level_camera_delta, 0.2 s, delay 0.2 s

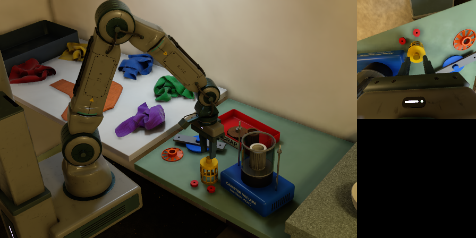R 50 895 1200, 1 100 0, -61 1 80, 33. Base. Camera 1792, -3 54 84, 100 5 0

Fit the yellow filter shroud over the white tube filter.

R502525501500499500500 B500500500
